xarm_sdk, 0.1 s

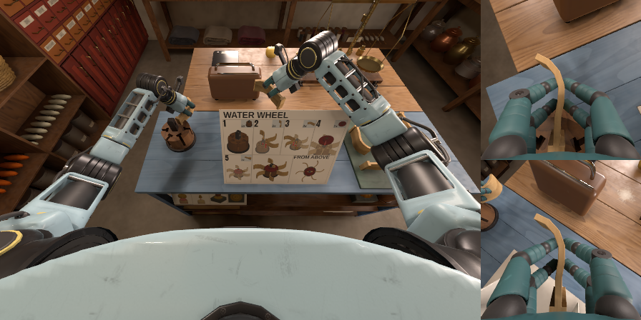R 626 -113 228, 44 32 -84, 58 -81 0, 3, tips 19 -10 131, 19 10 131, -19 9 130, -19 -10 131. L 647 234 104, 43 -17 -89, -41 -91 -2, 3, tips 19 9 131, 19 -10 131, -19 -10 131, -19 8 130. Base. Camera 119 0 633, 46 0 -89, 0 -100 0
right.set_servo_cartesian([626.3, -113.3, 227.6, -179.9, -33.2, 35.6])
right.set_gripper_position(25)
right.move_thumb(18.7, -9.8, 130.5)
right.move_index(18.6, 9.7, 130.7)
right.move_middle(-18.6, 8.9, 130.4)
right.move_ring(-18.6, -9.8, 130.8)
left.set_servo_cartesian([647.1, 234.3, 104.1, -178.6, -27.5, -24.8])
left.set_gripper_position(23)
left.move_thumb(18.5, 9.0, 131.0)
left.move_index(18.6, -10.3, 130.7)
left.move_middle(-18.6, -10.4, 130.8)
left.move_ring(-18.6, 8.2, 130.3)
base.move(0.0, 0.0, 0.0)

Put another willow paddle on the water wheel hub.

right.set_servo_cartesian([626.3, -113.4, 227.7, -179.9, -33.2, 35.6])
right.set_gripper_position(0)
right.move_thumb(19.5, 8.6, 122.0)
right.move_index(17.6, -25.1, 105.4)
right.move_middle(-19.6, -23.0, 109.4)
right.move_ring(-19.6, 25.2, 105.8)
left.set_servo_cartesian([647.2, 234.5, 84.3, -178.6, -27.5, -24.8])
left.set_gripper_position(0)
left.move_thumb(17.8, -12.9, 119.3)
left.move_index(19.6, 24.4, 105.9)
left.move_middle(-17.6, 25.5, 104.8)
left.move_ring(-17.6, -22.8, 109.3)
base.move(0.0, 0.2, 0.0)
